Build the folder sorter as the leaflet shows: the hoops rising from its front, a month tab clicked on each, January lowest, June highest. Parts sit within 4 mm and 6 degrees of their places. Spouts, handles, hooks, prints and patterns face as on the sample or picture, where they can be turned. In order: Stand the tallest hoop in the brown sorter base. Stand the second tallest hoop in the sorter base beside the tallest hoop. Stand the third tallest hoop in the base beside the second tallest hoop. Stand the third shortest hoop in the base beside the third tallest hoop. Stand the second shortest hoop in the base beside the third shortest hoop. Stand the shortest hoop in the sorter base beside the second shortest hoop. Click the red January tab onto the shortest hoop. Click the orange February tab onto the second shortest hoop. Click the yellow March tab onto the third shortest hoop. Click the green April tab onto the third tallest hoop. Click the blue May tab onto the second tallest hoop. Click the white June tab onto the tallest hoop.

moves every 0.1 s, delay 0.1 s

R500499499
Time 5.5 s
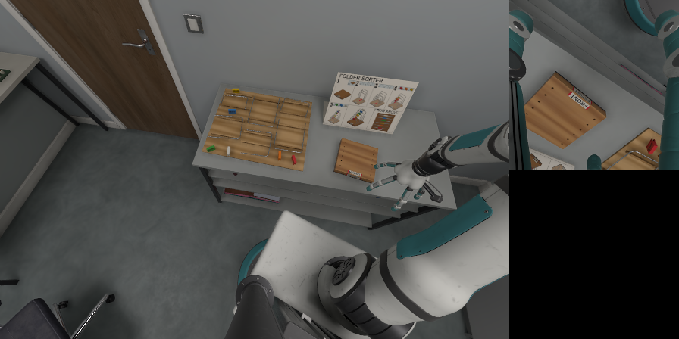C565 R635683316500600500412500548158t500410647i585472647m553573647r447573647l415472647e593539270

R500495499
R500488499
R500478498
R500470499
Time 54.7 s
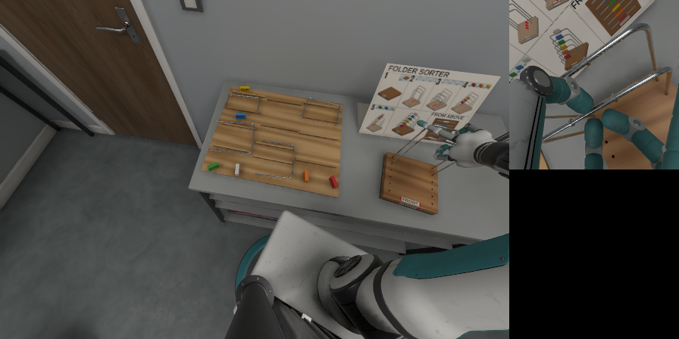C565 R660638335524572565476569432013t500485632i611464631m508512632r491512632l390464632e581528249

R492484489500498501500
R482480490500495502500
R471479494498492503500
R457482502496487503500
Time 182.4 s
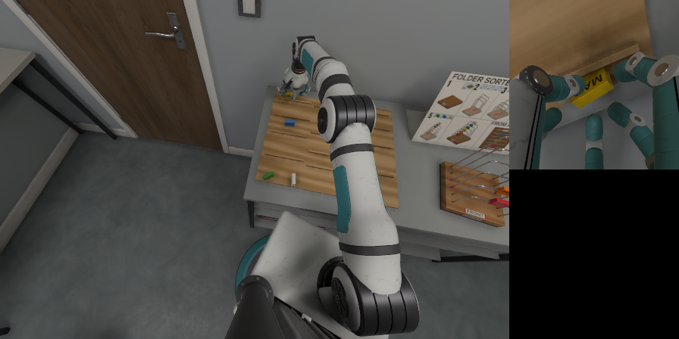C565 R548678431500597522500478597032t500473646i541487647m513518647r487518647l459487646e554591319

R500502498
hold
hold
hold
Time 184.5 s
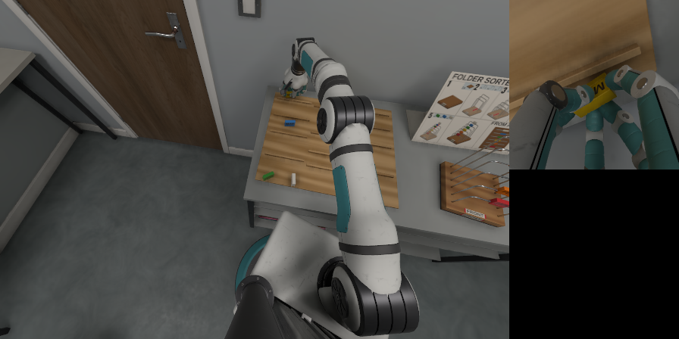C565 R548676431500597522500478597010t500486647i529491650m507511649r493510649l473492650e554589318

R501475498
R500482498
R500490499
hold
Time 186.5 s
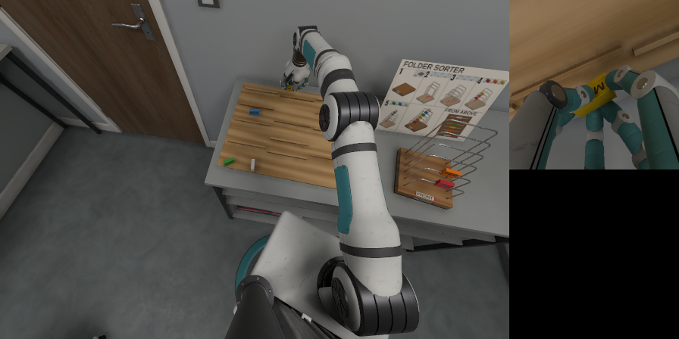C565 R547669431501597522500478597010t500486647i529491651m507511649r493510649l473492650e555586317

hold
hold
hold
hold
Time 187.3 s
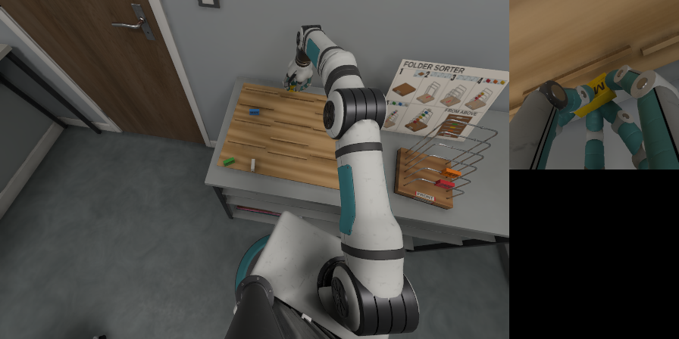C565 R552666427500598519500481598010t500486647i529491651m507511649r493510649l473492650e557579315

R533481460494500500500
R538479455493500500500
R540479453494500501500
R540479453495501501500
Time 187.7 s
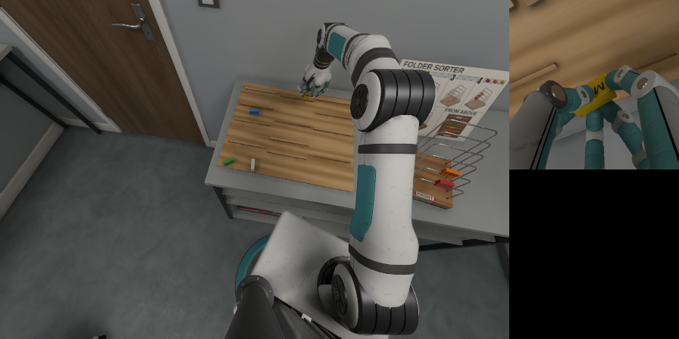C565 R568658408500599511500489599010t500486647i529491651m507511649r493510649l473492650e563561305

R540478453495502501500
R540479452496502501500
R540479452497502501500
R540478453498503501500
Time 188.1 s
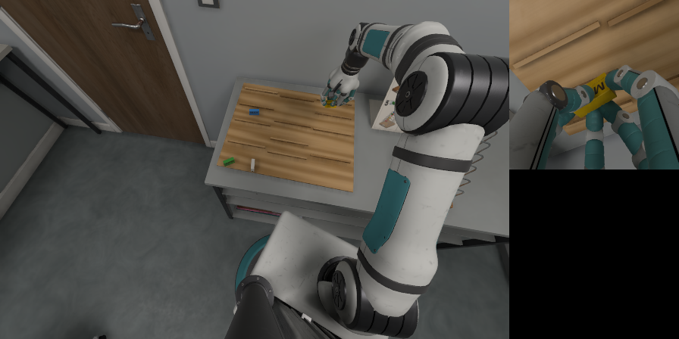C565 R583651390499600507502493600010t500486647i529491651m507511649r493510649l473492650e569550295

R540479453499503501500
R541480453499504501500
R542481454500505501500
R544484456501505501500
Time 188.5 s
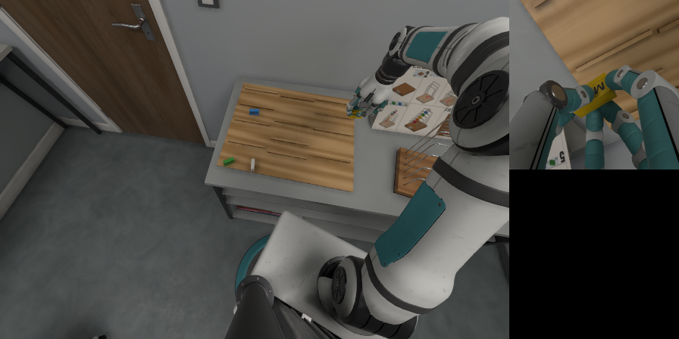C565 R602641368497600506509494599010t500486647i529491651m507511649r493510649l473492650e574536276

R548488458501505500500
R551492460501505500500
R552494462502506499500
R552495463502506499500
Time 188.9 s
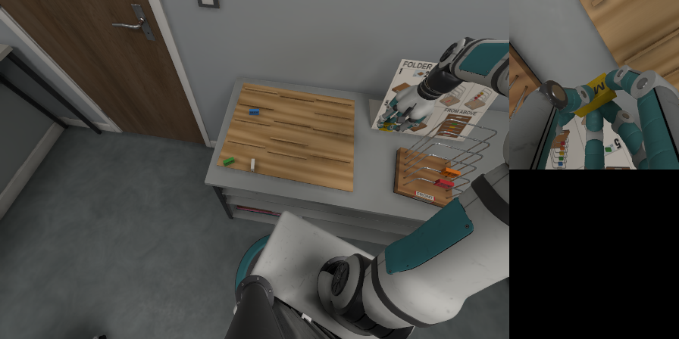C565 R621638353497600509516492598010t500486647i529491651m507511649r493510649l473492650e578533268

R552496462502506499500
R552495462502506498500
R552495462502506497500
R552496463503506497500
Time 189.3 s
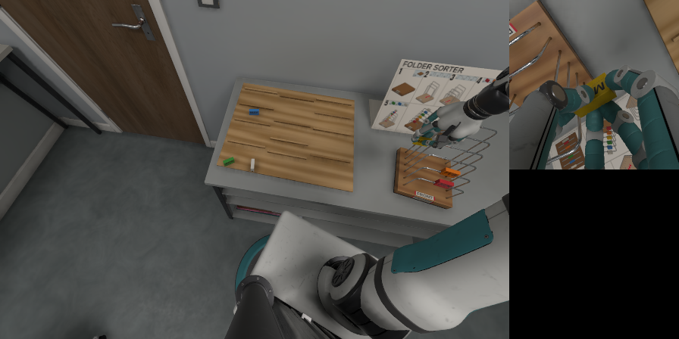C565 R644636337500599513525488596010t500486647i529491651m507511649r493510649l473492650e582531261

R549498467503505497500
R544500473502504497500
R535502484501503497500
R525504495501502497500
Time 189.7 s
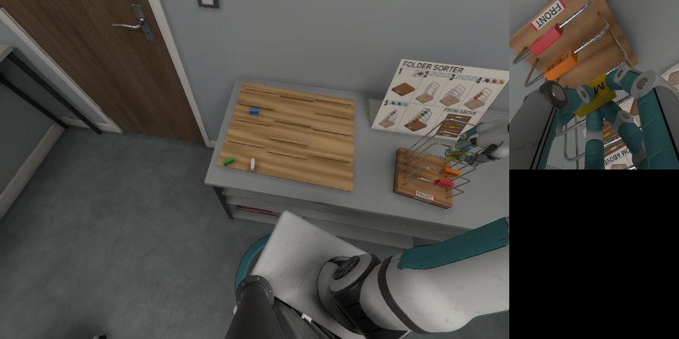C565 R666636324505598517531483593010t500486647i529491651m507511649r493510649l473492650e590533257

R513505501
R505503504
R501502503
hold
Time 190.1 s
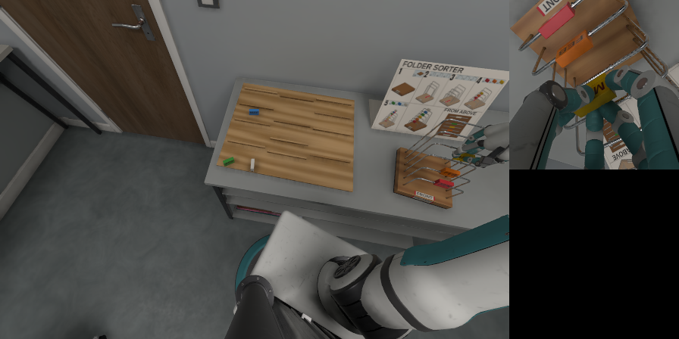C565 R670638325506598517532482593010t500486647i529491651m507511649r493510649l473492650e592534259

hold
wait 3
R498499500
hold
hold
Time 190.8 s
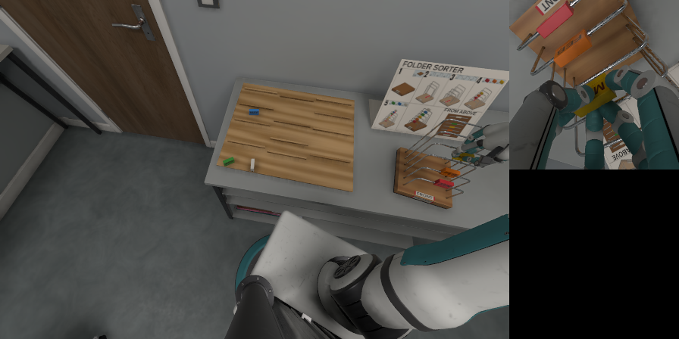C565 R670638326506598517532482593010t500486647i529491651m507511649r493510649l473492650e592534259

hold
R500502500499501500500
R500505501498501501500
R501508502498501501500
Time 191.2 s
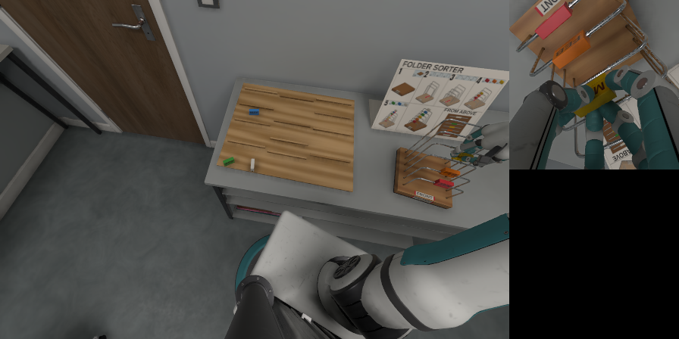C565 R670639326506599516532483593010t500486647i529491651m507511649r493510649l473492650e593535260

R501510501498501501500
R500509500
R500507499
R499506498
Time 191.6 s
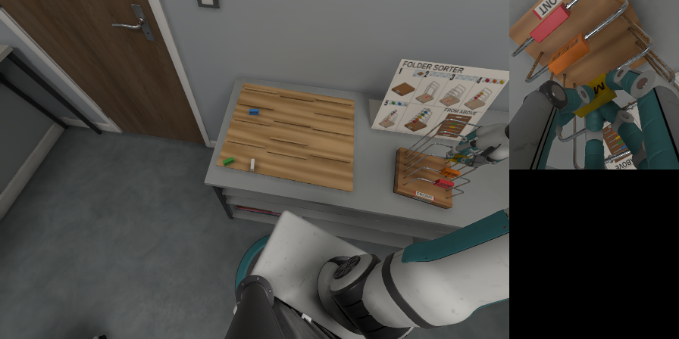C565 R670643327505599514533485593010t500487647i529491651m507511649r494511649l474492649e595536262

R499507497
R499506496
R499505494
R499504494
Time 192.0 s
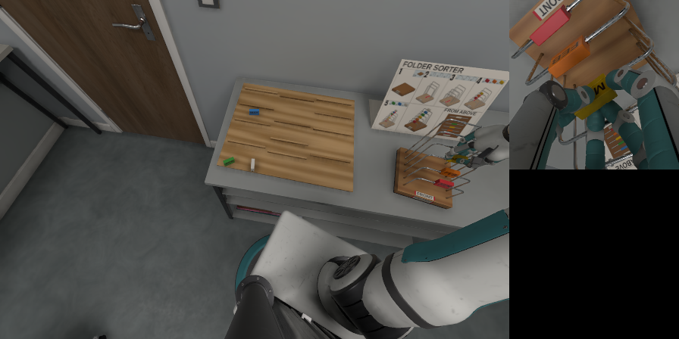C565 R670644326506599514533485593010t500487647i530491651m508511649r494511649l474493649e595536261

R499504495
R500504496
R500504497
hold
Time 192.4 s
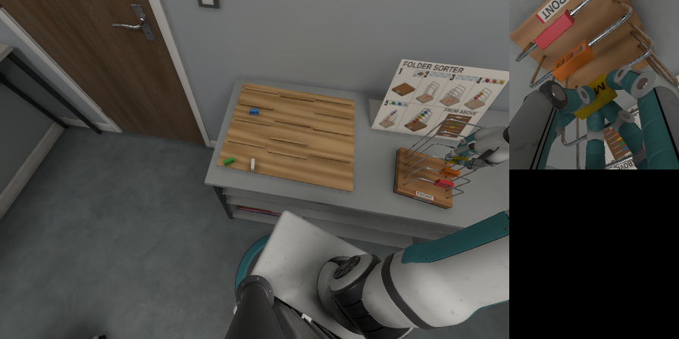C565 R670643325506599514533485593010t500487647i530491651m508511649r494511649l474493649e595536261

hold
R500505498
R500506498
R500507498
R501508498
hold
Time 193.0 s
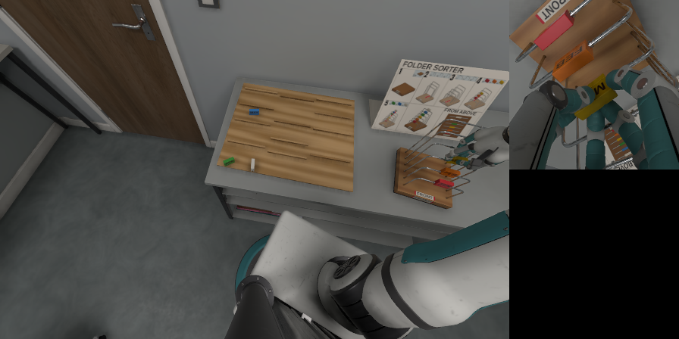C565 R670644325506599514533485593010t500487646i530491651m508511649r495511649l474494649e595536261

hold
R501508498
hold
R500509497
R500510497
hold
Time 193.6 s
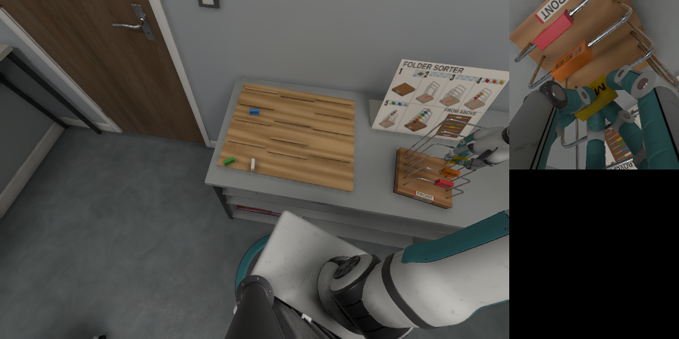C565 R670644325506599514533485593009t500488646i530492651m508511649r495511649l474494649e595536261

Rt500500501m497496496r498495497
Rt500500502r495495498
Rm497494496r494494498
Rt500503500m495490494r495490496
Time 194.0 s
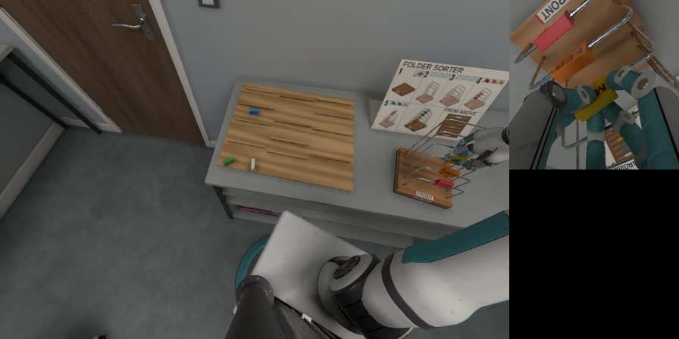C565 R670644325506599514533485593011t500486648i530492651m508512648r494511648l474494649e595536261

R501508498t500505498m494488493r497488495
R501509498t500507496m494486492r499486494
hold
R501510498t500503497m499498500r503498500
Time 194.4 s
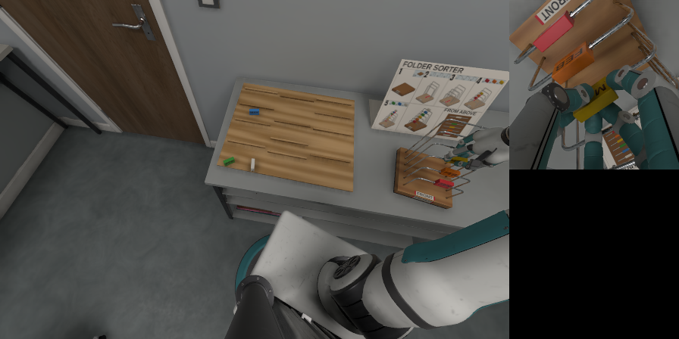C565 R670645325506599514533485593010t500485649i530491651m507509647r492509647l474493649e595536261

Rt500506495m498497499r504497499
Rt500508493m497496499r505496499
Rt500510493m496493497r506493497
Rt500511494m495490495r506490495l510500497
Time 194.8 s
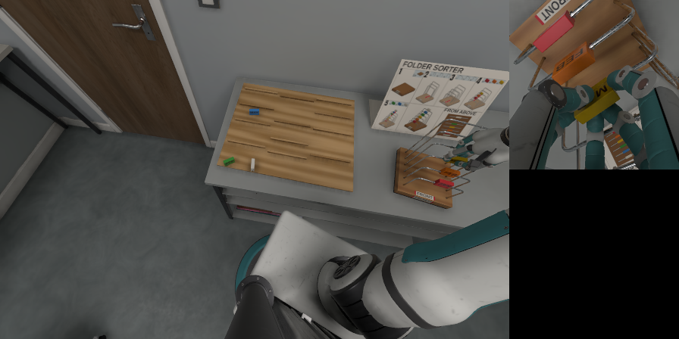C565 R670645325506599514533485593010t500486646i530493651m507511648r494511649l475495649e595536261

Rt500512496i488500497m494487493r505487493
hold
R500507498
R500508498t500501500m498494496r499497497
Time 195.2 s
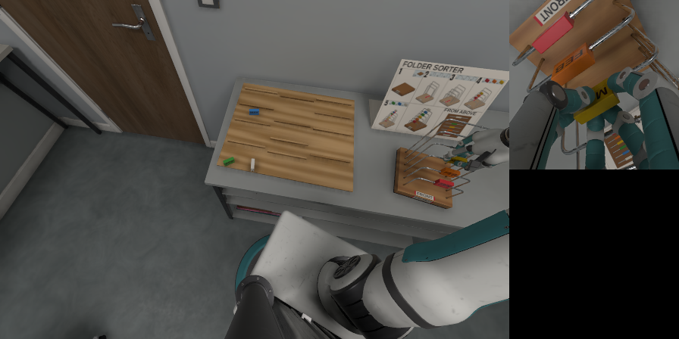C565 R670646325505599514533485593010t500488647i529494650m507511649r494511649l474495649e596536261

Rm499493496r497497498
Rr495496498
Rt500503498m499489494r497492496
Rm498487493r500488494
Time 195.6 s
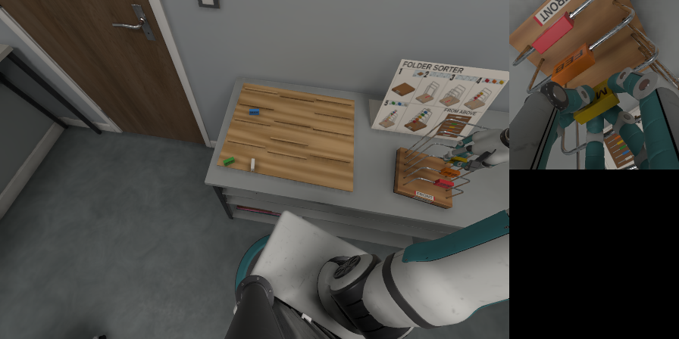C565 R670646325505599514533485593012t500487648i529494650m507512648r492512648l474495649e596536261

Rt500505497m497484492r502485493
hold
R500506499
R500503500t500504499m498497499r504497499
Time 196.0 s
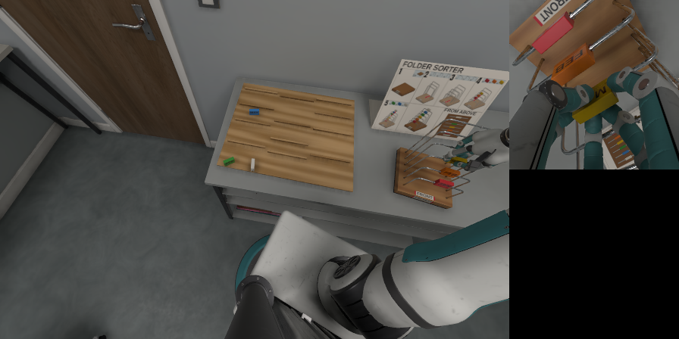C565 R670646325505599514533485593010t500485647i529493650m507510647r492510647l474494649e596536262

R501497501t500507498m497496498r506496498
R501491502t500509496m496494496r508495497
R501485502t500511495i488502496m495492494r509492495
R501484502t500513493m495490493r509489493
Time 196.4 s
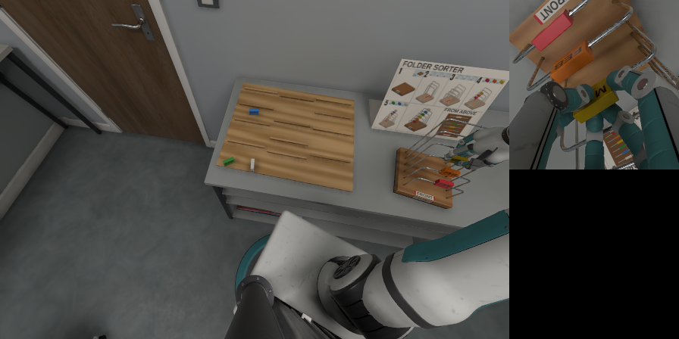C565 R670643326505599514533486593010t500486648i530492651m507511648r494511649l474494649e594536261

R500488501t500514492m494488492r508488491l510499497
R500492501
R501495500
Rt500502498m498496498r500496497
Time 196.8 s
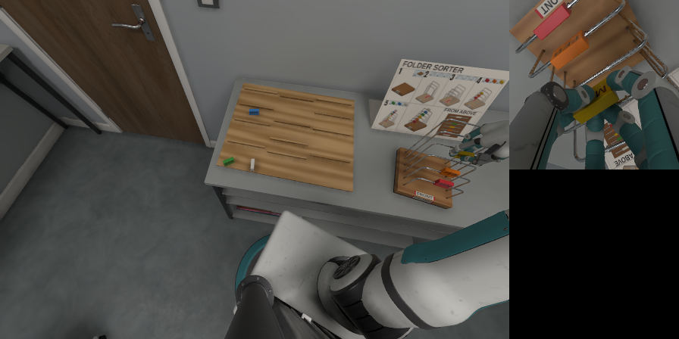C565 R670639327505599514533485593009t500487648i530492651m507510648r494510648l474494649e594535261

Rt500504497m497494497r500494496
Rt500505496m496492496r500492495
Rt500508496m495490496r502490495l510501496
R499499499t500511495m495489495r504489495
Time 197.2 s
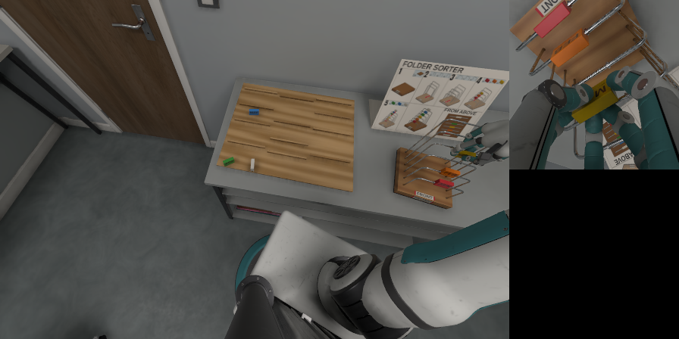C565 R670639327505599514533485593010t500485647i530492651m506510647r492510647l474493650e594535261

R495499499500499501500t500514494i489501496m495488494l511502496
R489499500499498501500
R478499501498495502500
R463498502497492503500t500505498m500498498r503498499
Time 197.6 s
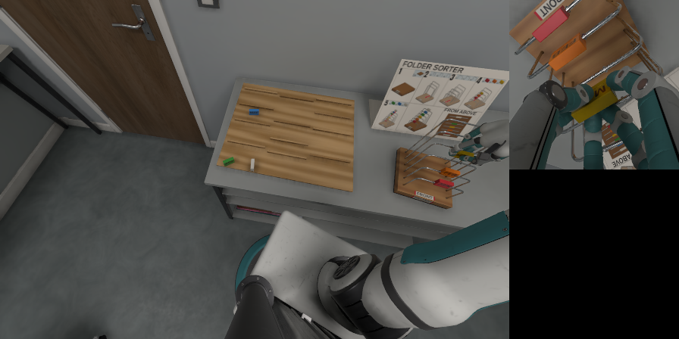C565 R667639327504599513531487594009t500485648i530492651m506509648r492509648l474493650e592534260

R450498503496489503500t500507497m501498498r505497498
R441499504495487504500t500509495m502499498r506496496
R439505504495486504500t500511494m501496497r507493495l511500496
R441513504496487504500t500512492m499493495r507490493
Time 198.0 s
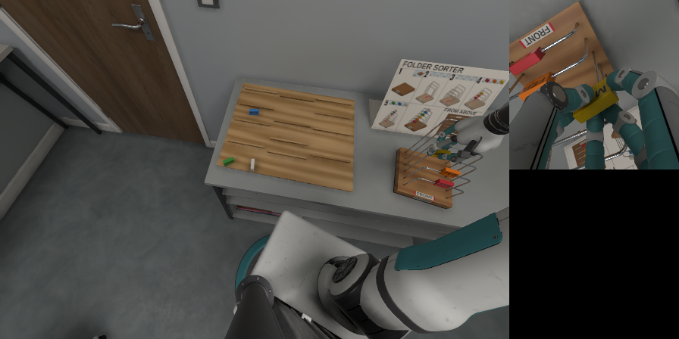C565 R644639329497600506515494599011t500486647i530492651m508512648r494511648l474495649e582531258

R445523504496489503500t500512492m496489495r506487492l510498497
R449533503497490503500
R451539502498491502500
R452542502498492502500t500503500m496496499r500496499
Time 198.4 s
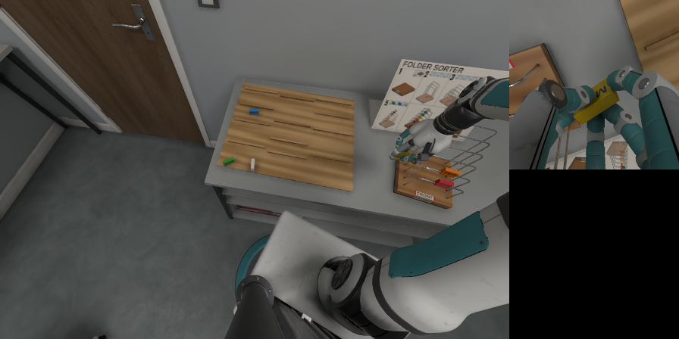C565 R621651330493600500499500600010t500486647i530492650m508510647r494510647l474494649e578530262

R455543502498493501500t500504500m495494498r500494498
R460542502499493501500t500507499m494492496r500492497l510500497
R469537501500494501500t500510497m493490495r502490496l511501496
R479532500500496501500t500512494m494489493r504489494l511502496
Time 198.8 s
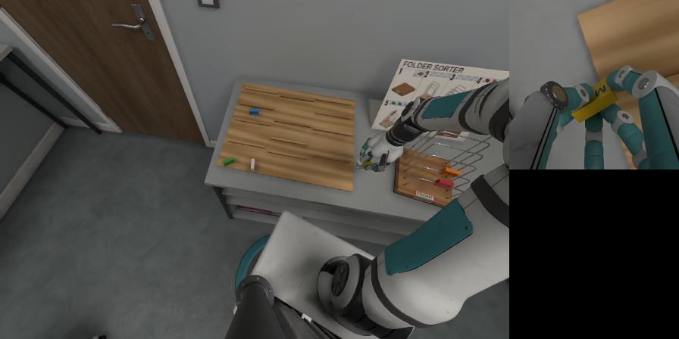C565 R602669331492600496487503599010t500485649i530492650m506510648r492510648l474493650e577534271

R489525499t500514492i490500497m495489493r506488493
R496518499
R500510499
R501505499t500503497m500498498r502498498
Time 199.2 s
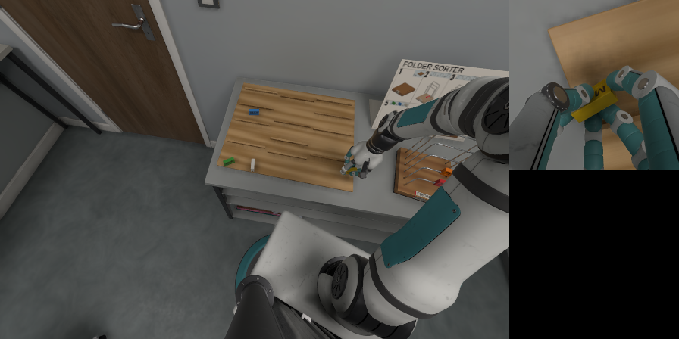C565 R597680331491600496485503599009t500486649i530492650m506510648r493509648l474493650e578537277

Rt500505495m500497497r503497497
R500500499t500507494m500496497r504496496
Rt500510493m499494496r505494495
Rt500513493m498492495r506492494
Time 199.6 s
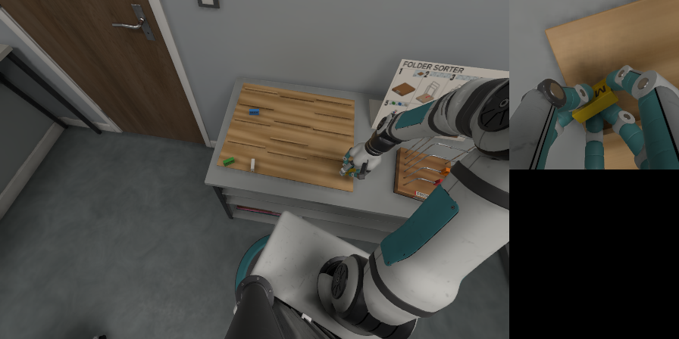C565 R597681332491600496485503599010t500485647i530492650m507510647r493510647l474494650e579538277

Rt500515493m496490495r506490494l510500497
hold
hold
R501499498t500503499m497496499r500496499
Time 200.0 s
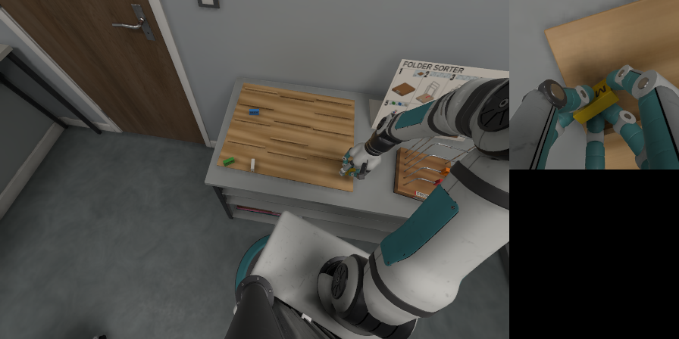C565 R597681332491600496485503599009t500486647i530492651m508510647r494510647l474494650e579538277

Rt500505499m496495498r500494499
R501499499t500506498m494493497r500492498
Rt500509497m494491495r502489496
Rt500512495m493489494r503488494l511501496
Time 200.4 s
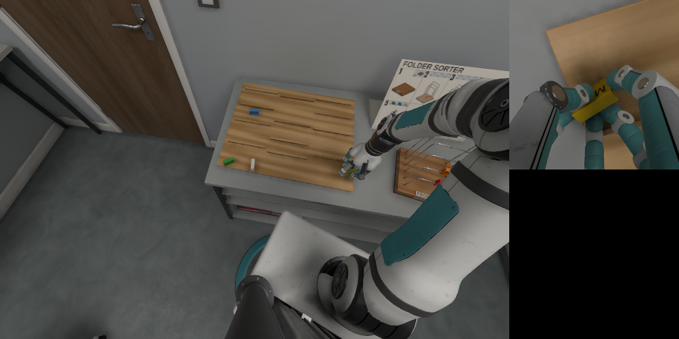C565 R598681332491600496485503599010t500485648i530492651m506510648r493510648l474493650e579538277

Rt500500497i510497500m502502499r497498498l490497500
Rt500491498m505506501r493505501l492498499
Rt500490498r494505501
Rt500490497i507498500m505506500r495506500l489497500
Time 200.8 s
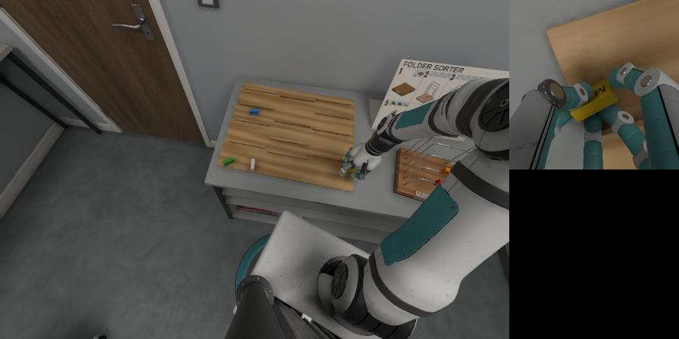C565 R598681332491600496485503599017t500481647i537490650m508512648r489510648l468491650e579538277

Rt500490500i503499499m504506500r498506500l492497500
Rt500496500i501499498m503504499r500504499l494497498
Rt500500501i501498498m502502499r501503499
Ri500499498
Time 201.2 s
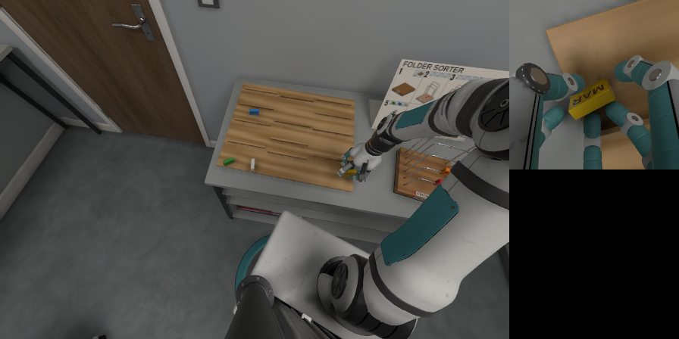C565 R598681332491600496485503599032t500471646i540488649m512518648r486517648l460488649e579538277

Ri501499498r500501499l499499499
hold
Rl500499499
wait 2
R500499498503501500500
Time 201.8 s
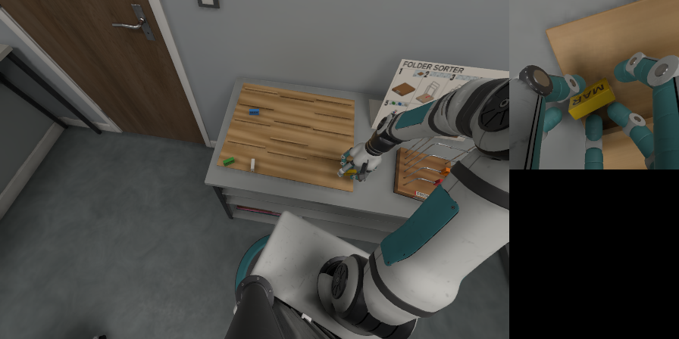C565 R598681332491600496485503599031t500473646i541487647m513518647r487518647l460487647e579538277

R501499498507503501500
R501499497511505500500
R501498497513506499500
R500498496513506497500
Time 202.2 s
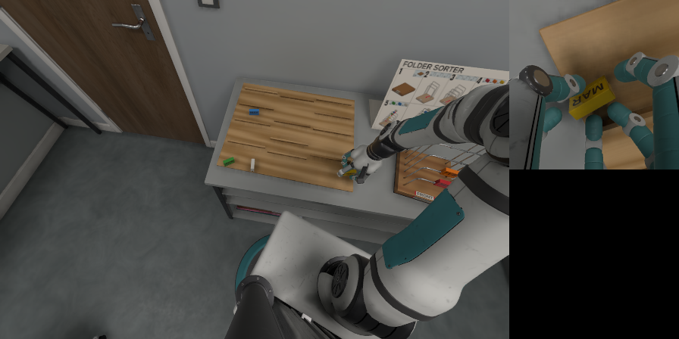C565 R598681331492599511492489599031t500473646i541487647m513518647r487518647l460487647e578535272

R500498496512506496500
R500499497509504496500
R500499498506502496500
R500499498503501498500
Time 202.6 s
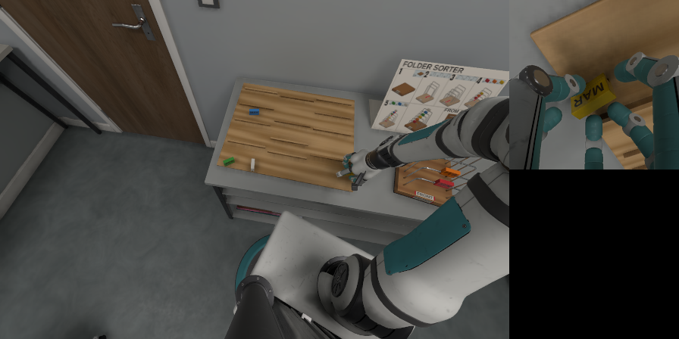C565 R598680331499597525497475597031t500473646i541487647m513518647r487518647l460487647e576532268

hold
hold
hold
Rt500511502i493502502m495494500r505494500l507503502
hold
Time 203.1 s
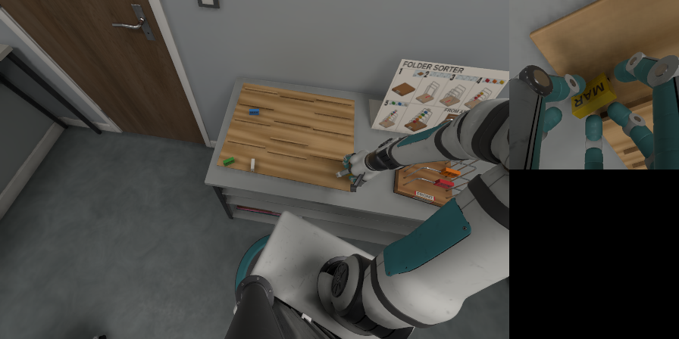C565 R598680331499597525497475597031t500473647i541487647m513518647r487518647l460487647e576532268

Rt500513500i493502502m496494500r505494500l507503502
Rt500508498i492503501m496493499r505494499l508503501
Ri490503500l509503500
Rt500507497i489503499m496493499r504493499l510503499
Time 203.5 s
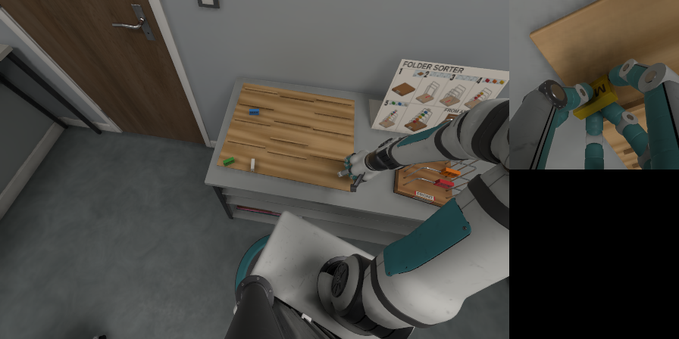C565 R598680331499597525497475597013t500485648i533490649m508512648r492512647l468490649e576532268

Rt500509495i488504498m496493498r503493499l512503498
Rt500512494i487504496m495492498r503492499l512503497
Rt500513493m494489495r505489496l513503496
Rt500515492m493486492r506487493
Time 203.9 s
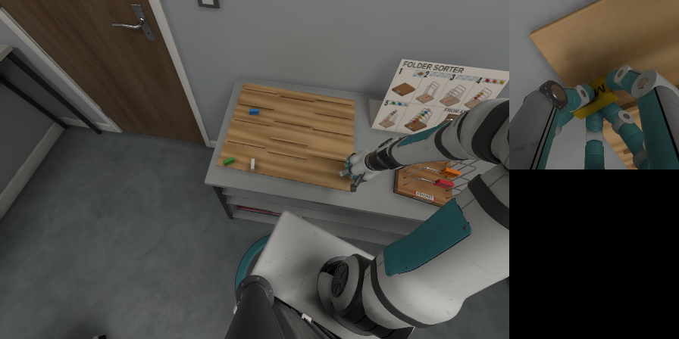C565 R598680331499597525497475597011t500486647i529491650m507511649r493511650l473492650e576532268

Rt500516491m495487493r504489494
hold
R500499499
R500496499t500502499m501498498r499499498
